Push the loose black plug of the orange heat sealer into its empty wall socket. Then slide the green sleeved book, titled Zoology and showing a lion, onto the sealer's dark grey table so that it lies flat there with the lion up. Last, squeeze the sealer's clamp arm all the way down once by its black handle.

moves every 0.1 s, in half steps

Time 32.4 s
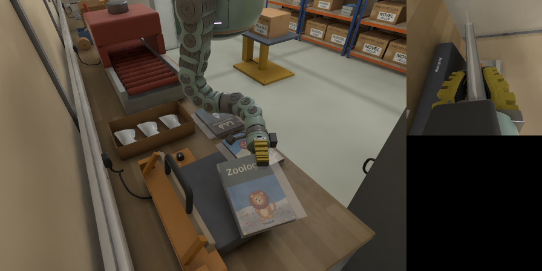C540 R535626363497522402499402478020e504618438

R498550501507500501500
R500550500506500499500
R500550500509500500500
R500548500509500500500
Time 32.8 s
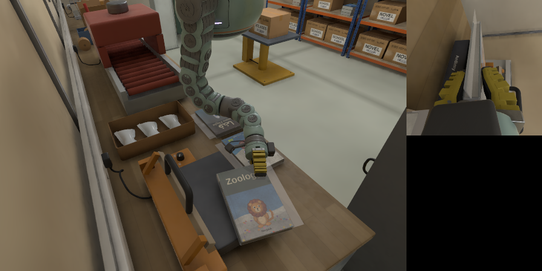C540 R535637363497527404500404473019e504620438

R498544501509500500500
R497534504
hold
R498514505
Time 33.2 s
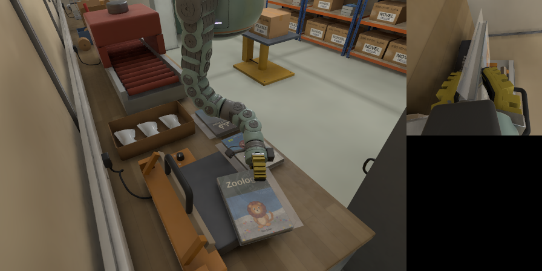C540 R535641362497526403500403474023e504621438

hold
hold
R497514504514500497522
hold
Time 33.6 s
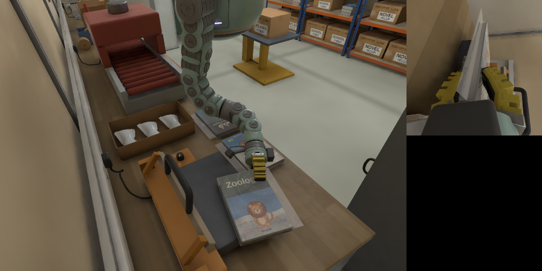C540 R535641362497526403499403474023e504621438

hold
hold
R500500500
hold
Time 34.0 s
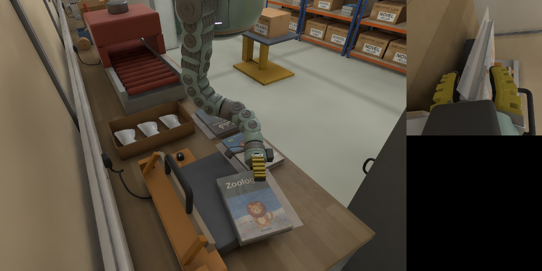C540 R535643363497531405499405469047e504621438

R510500506
R527500514
R544500521503498501500
R553500525
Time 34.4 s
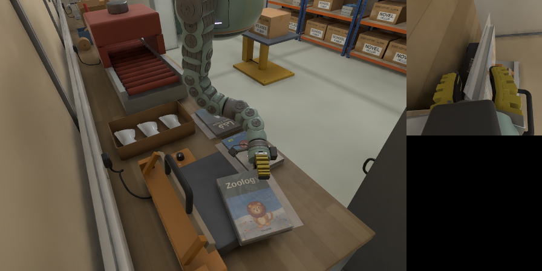C540 R540643365497532405499405468047e508621439

R553500527
R555498526502500499500
R547500524503500501500
R537500520503500501500
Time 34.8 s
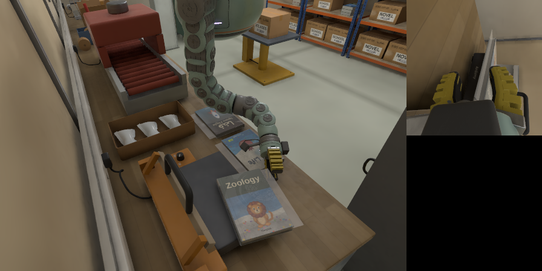C540 R550643370497533406499406467047e516620441

R527500514
hold
hold
hold
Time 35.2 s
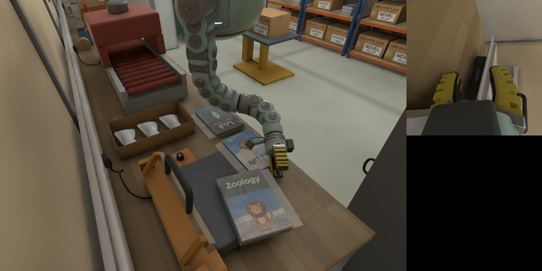C540 R554643372497534406499406466047e519620442

hold
R500500500
R500494500e500492500
R500480500e500480500
R500466500e499466498
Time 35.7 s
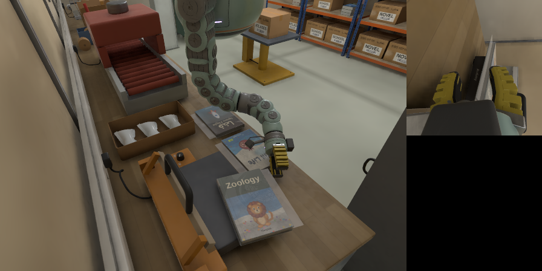C540 R553641372498534406499406466047e519618442

R500454500e498456501
R500444500e498452501
R500444500e499452503
R500450500e500454500
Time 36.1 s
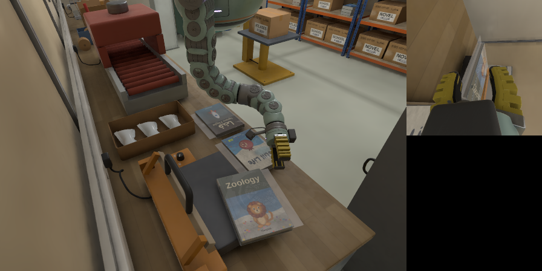C540 R553631372498534406499406466047e518609442

R500456500e500454500
R500456500e500454500
R500454500e500454500
R499454498e500454500
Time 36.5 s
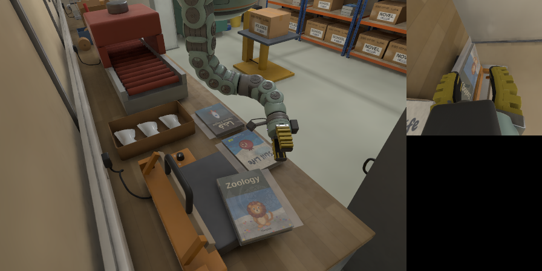C540 R553621372498534406499406466047e519600442

R500454500e500454500
R500456500e500454500
R500454500e500454500
R500456500e500454500
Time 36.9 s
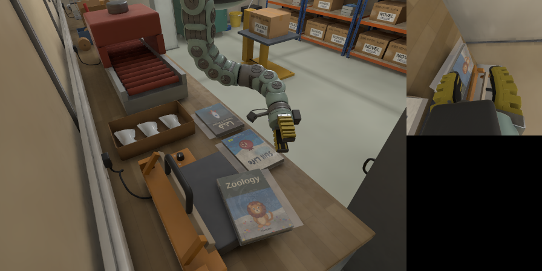C540 R553612372498534406499406466047e519590442

R500462500e499456498
R500476500e501466497
hold
R500498500
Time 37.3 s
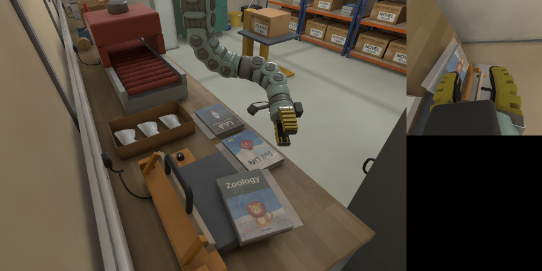C540 R553607372497534406499406466047e519584441

hold
hold
hold
R484510495512498501460
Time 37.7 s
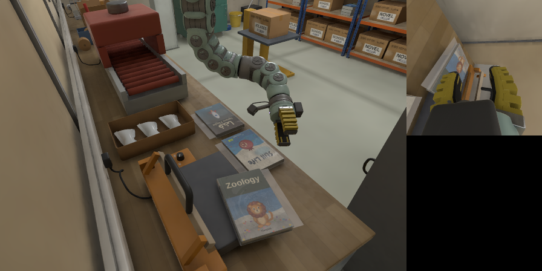C540 R553607372498534406499406466047e519584441

R466520485523498502460
R449528478532496502460
R444530476537496502500
R439532476538496501500
